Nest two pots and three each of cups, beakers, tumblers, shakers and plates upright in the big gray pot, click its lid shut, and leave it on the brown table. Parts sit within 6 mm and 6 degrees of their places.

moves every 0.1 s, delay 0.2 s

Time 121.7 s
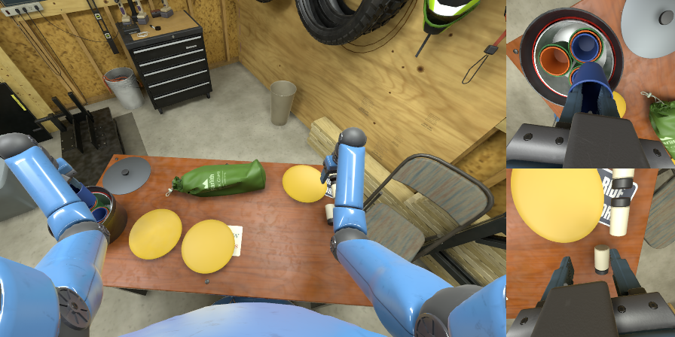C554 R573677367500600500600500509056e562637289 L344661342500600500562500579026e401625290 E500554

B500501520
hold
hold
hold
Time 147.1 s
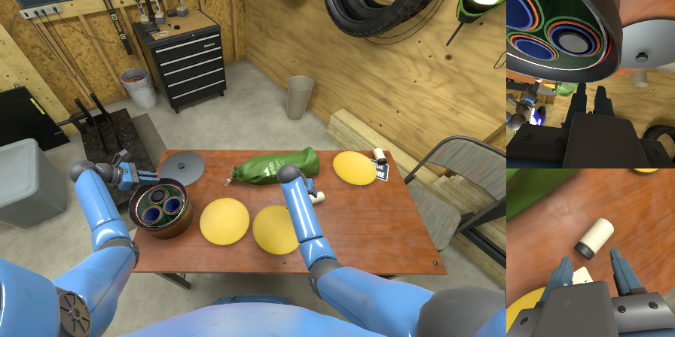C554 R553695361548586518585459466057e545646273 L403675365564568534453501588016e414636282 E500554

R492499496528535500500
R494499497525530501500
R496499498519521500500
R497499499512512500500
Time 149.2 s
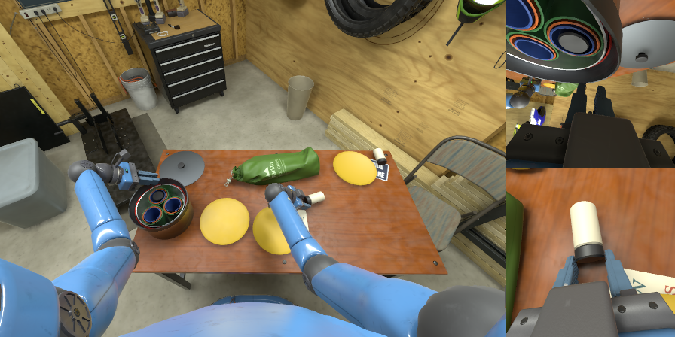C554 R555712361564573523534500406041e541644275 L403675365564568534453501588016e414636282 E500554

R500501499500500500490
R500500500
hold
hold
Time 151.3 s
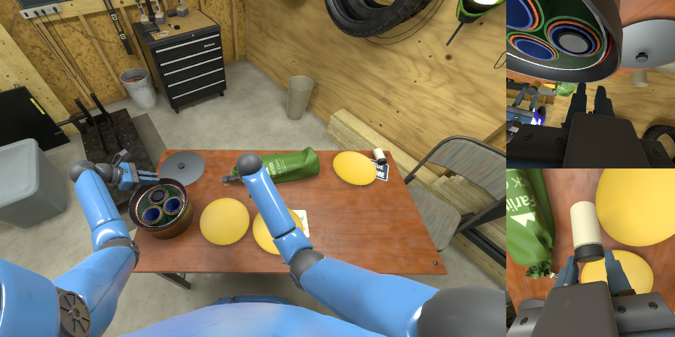C554 R496680354506599515521513403041e532641278 L403675365564568534453501588016e414636282 E500554

R433476493496503522500
R434475493496503522500
R434474493495503522500
R434474493494503522500
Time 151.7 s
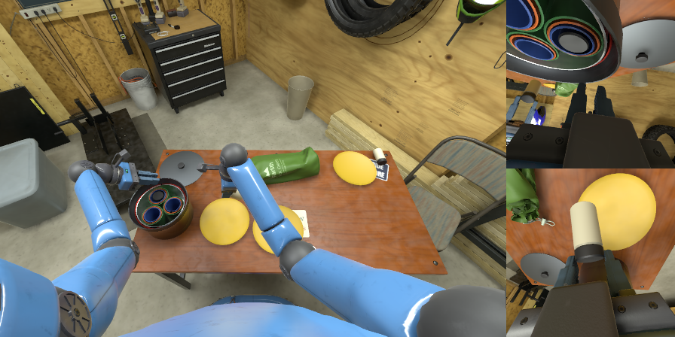C554 R467670351475596510511513401041e525638282 L403675365564568534453501588016e414636282 E500554

R434475493494503522500
R436477493495503521500
R441483494495503519500
R450491494495502517500
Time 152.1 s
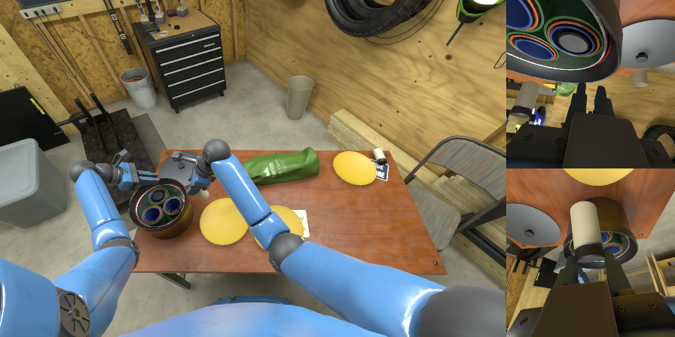C554 R435657347443582503503506400041e516632286 L403675365564568534453501588016e414636282 E500554

R468500496497501512500
R485507499499501506500
R495506500
hold
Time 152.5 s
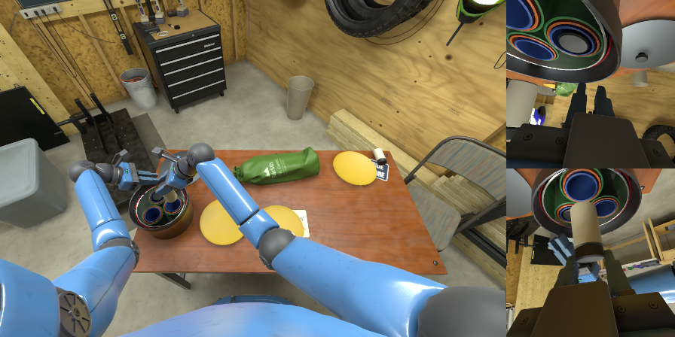C554 R418655345428569500501501400041e513630287 L403675365564568534453501588016e414636282 E500554

hold
R500500500
R500501500
R500506500
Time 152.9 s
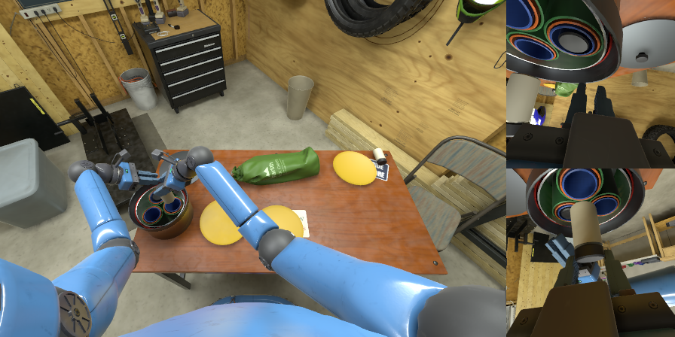C554 R417656345427568500500501400041e513630286 L403675365564568534453501588016e414636282 E500554

R500514500
R500524500
R500531500
R500532500
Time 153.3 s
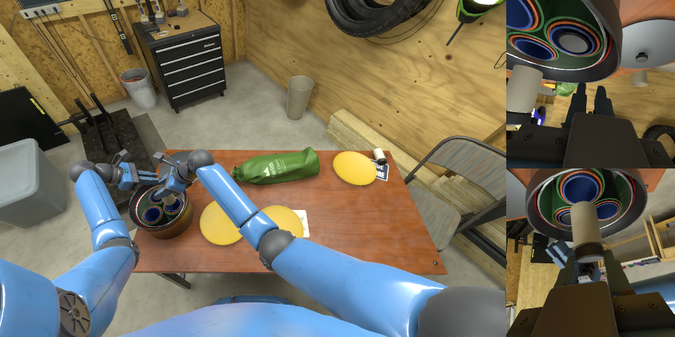C554 R416661345427568500500500400041e513630286 L403675365564568534453501588016e414636282 E500554

R500531500
R501530499
R501529499
R501523499
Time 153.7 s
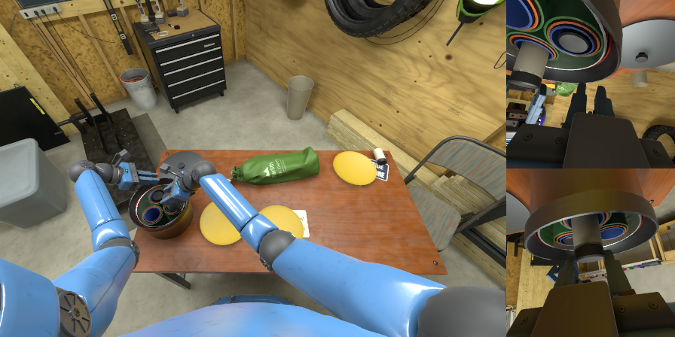C554 R416675345427568500500500400041e513631286 L403675365564568534453501588016e414636282 E500554

R501516499500500500510
R501510500500500500506
R500504500
R500501500
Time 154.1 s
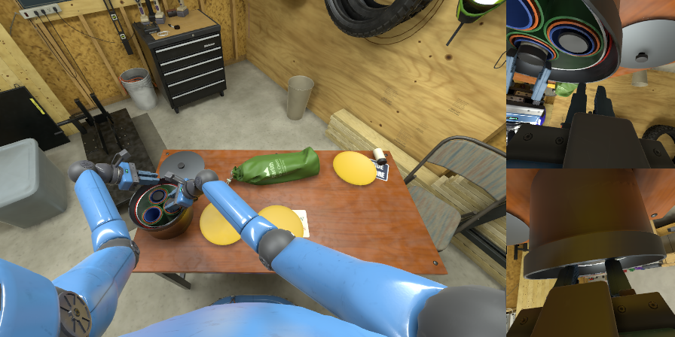C554 R417685345427568500500500400041e513630286 L403675365564568534453501588016e414636282 E500554

hold
hold
hold
hold
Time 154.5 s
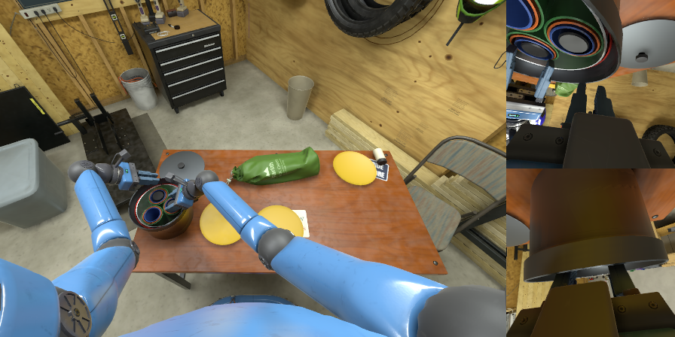C554 R416685345427568500500500400047e512630287 L403675365564568534453501588016e414636282 E500554

hold
R500493499
R501485499 L501499500
R503477499 L507497500501501503500
R509471498500501500511 L516495501503504506500
R527476494499504500500 L532495503505508511500
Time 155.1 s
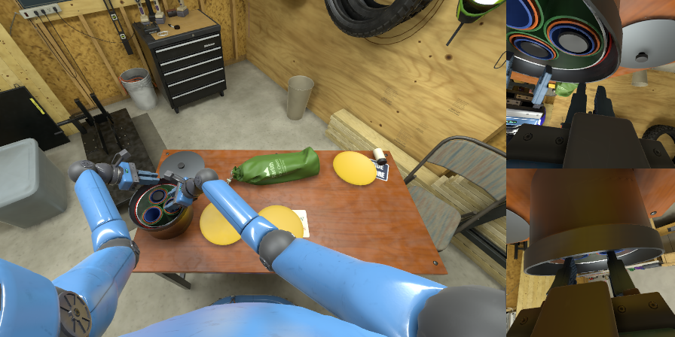C554 R417681344427568500500500400047e513630286 L403674365564569534453500588016e414636282 E500554

R545484490499506499500 L546498504506512517500
R557492487500507499500 L557499505507515521500
R562497486500507500500 L563500505508518522500
R562502485500508500500 L565501505507519522500
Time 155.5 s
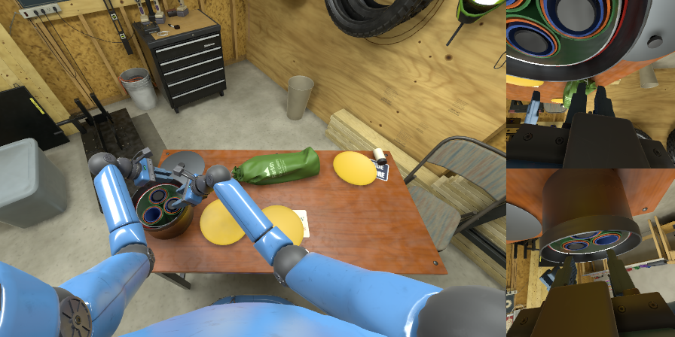C554 R431672342428569505493500400047e522638279 L419673367554578531467485593016e423640279 E500554

R561504486500508500500 L564501506505520522500
R561504486500508500500 L563502505504521522500
R561504486499508500500 L562502506503521521500
R561504486500508500500 L557502505501519519500
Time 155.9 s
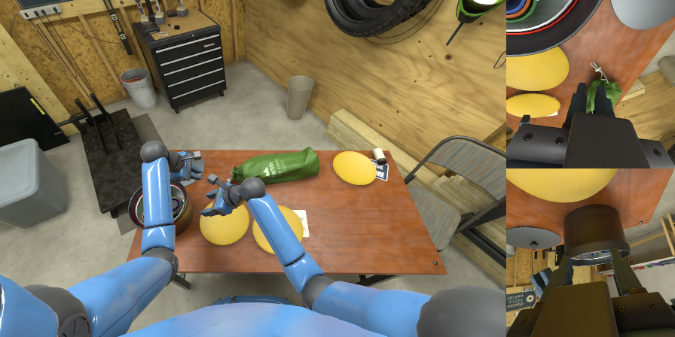C554 R458672336429569514481500402058e539648263 L447674370532591526504471596016e437643278 E500554

R561504486500507500500 L550503504500517516500
R554504487500506501500 L535505503500513511500
R544503490500506501500 L521506501500508507500
R530502493500504500500 L509503500
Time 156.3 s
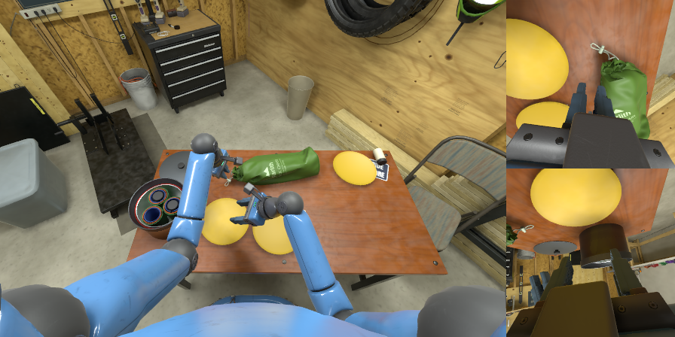C554 R485674330430568522470500405058e551650245 L471675372513597521538476589016e449641283 E500554

R517502496500502499500
R508502498
R503501499500501500500 L499501501500500500500
hold
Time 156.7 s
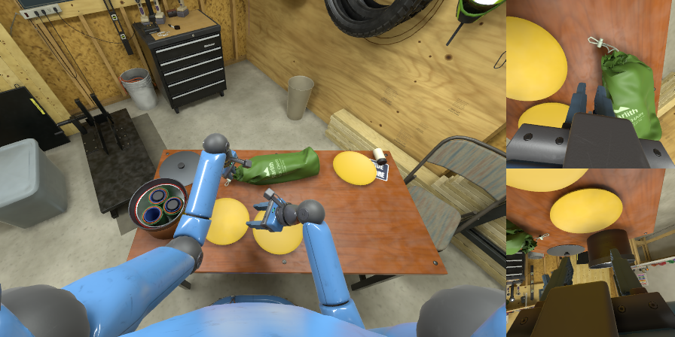C554 R497674327431568526465500406058e554650236 L475676372510597520543477587016e453640285 E500554

hold
hold
L500499499 B502495496
B506485490
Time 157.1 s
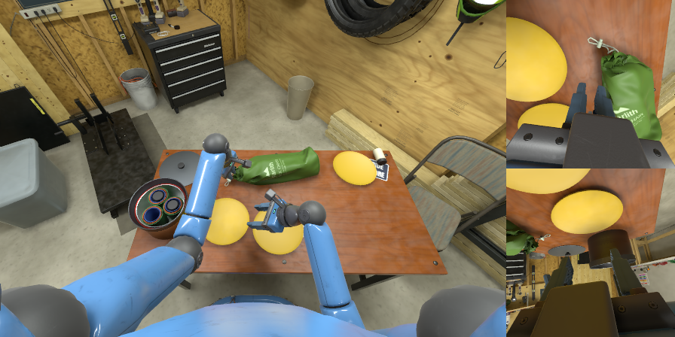C554 R497675327431568526464500407058e553650235 L474677372510597520543478587016e453640285 E500554

B511474482
B515465475
B519456469
B521449465
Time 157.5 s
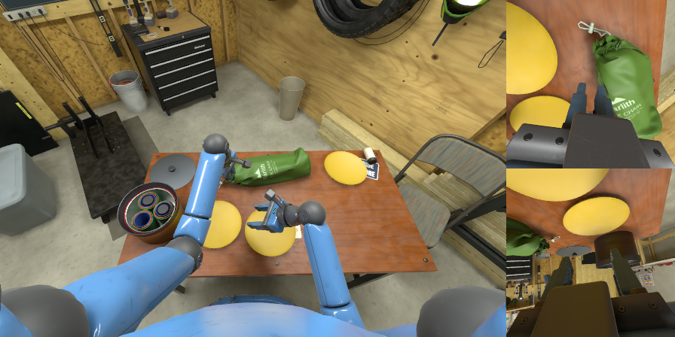C554 R498674327432568526464500407058e555650236 L475676372510597520543477587016e454640285 E500554

B523444461
B523441459
R500499499 B524440458
B524441458
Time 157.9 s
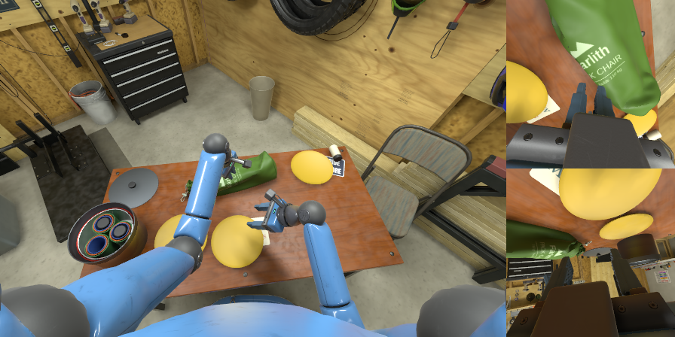C554 R497675327432568526464500407058e550650234 L475677372510597520543478587016e449640282 E500554

B523443459
B521447462
B519453467
B516462473
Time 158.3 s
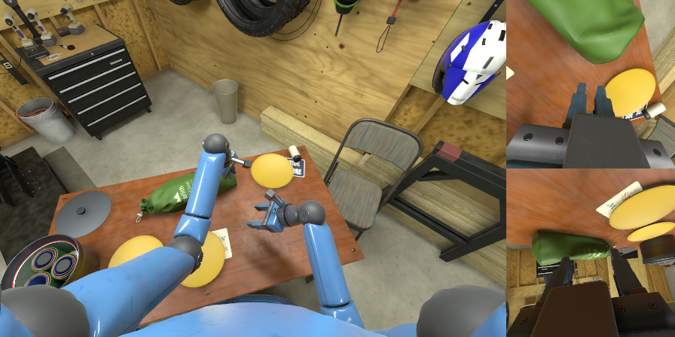C554 R497675327431568526464500407058e550650234 L474677372510598520543478587016e448640282 E500554

B512471479
B508481486
B504492494
hold
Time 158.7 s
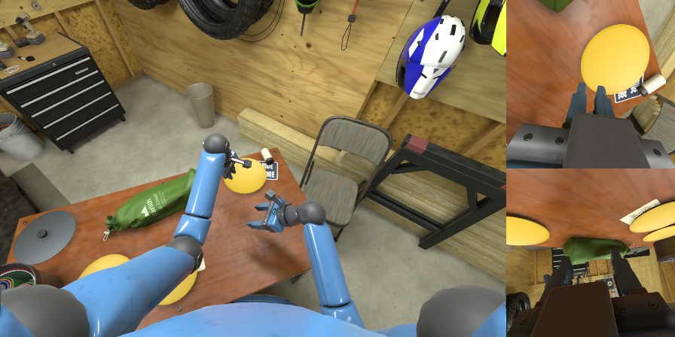C554 R496675327431568526464500407058e551650234 L474677372509598520543478587016e450640284 E500554

hold
hold
hold
hold
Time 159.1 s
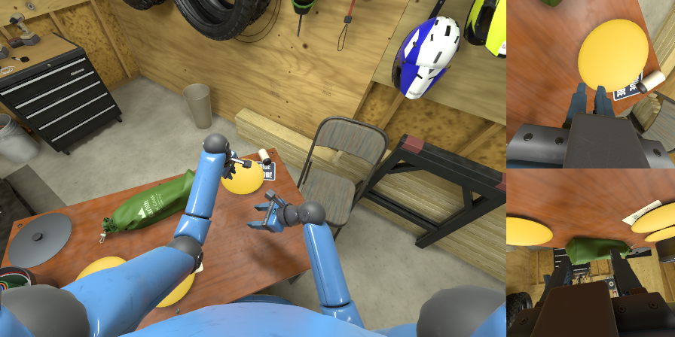C554 R497675327432568526464500407058e555650235 L475677372510597520543477587016e454640285 E500554

hold
L500500500
hold
hold
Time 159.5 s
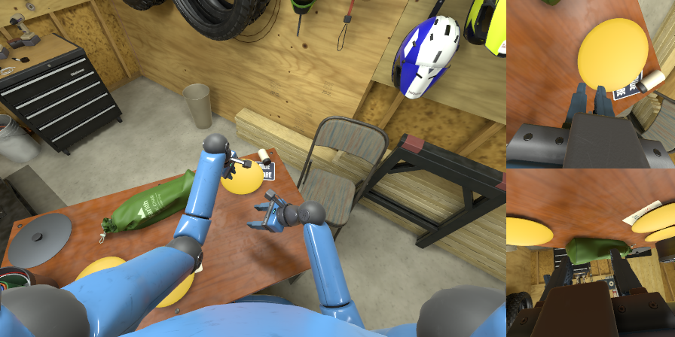C554 R497675327431568526464500407058e553650235 L474677372510597520543478587016e452640285 E500554

L499507500
L499516500
L498529499
L496541500
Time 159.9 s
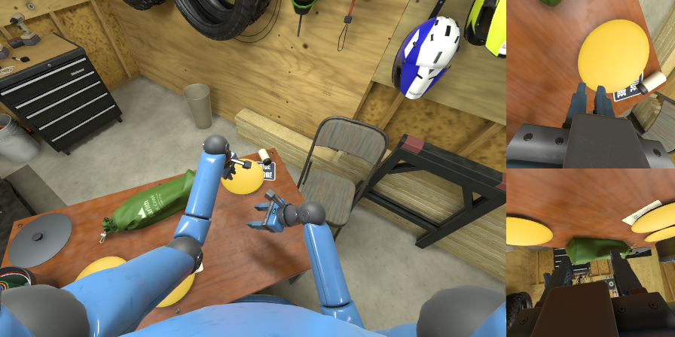C554 R497675327432568526464500407058e554650235 L474679372510597520543478587016e453640285 E500554

L495549500
L495551500
L497546501
L500538503
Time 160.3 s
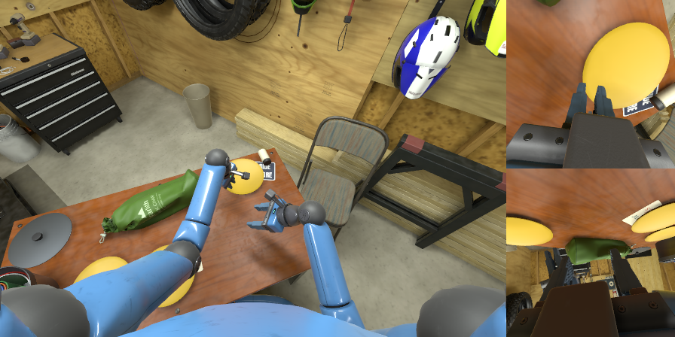C554 R497675327432568526464500407058e554650235 L473698372510598520543478587016e452641282 E500554

L501527504
L501517504501500500484
L501508502
L501504500
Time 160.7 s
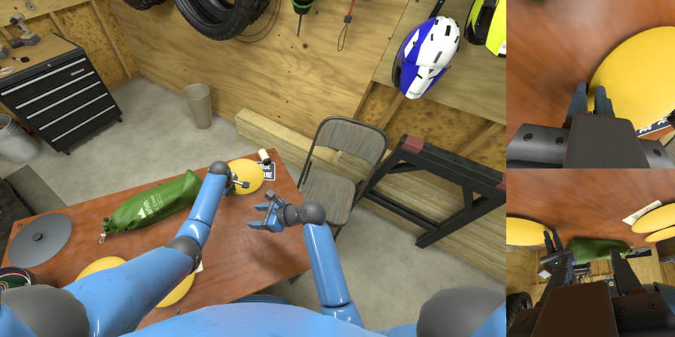C554 R497675327432568526464500407058e554650235 L472713374510597520543478587016e452640284 E500554

hold
L500501500
hold
hold
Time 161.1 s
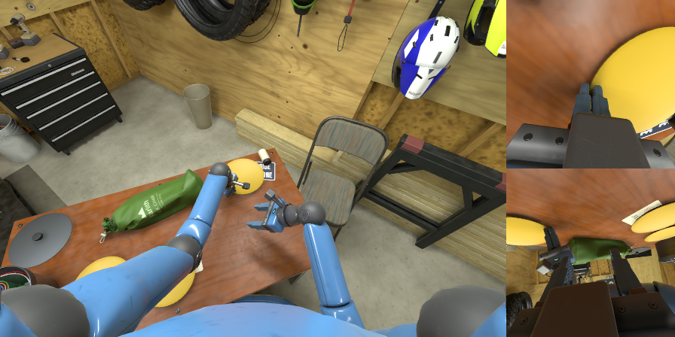C554 R497675327432568526464500407058e554650235 L473714374510597521543477587007e452640285 E500554

hold
hold
R506500503504497497500 L500499499503500498500
R514500506509494493500 L500495500508500496500
R526500511516489488500 L500489500516500492500
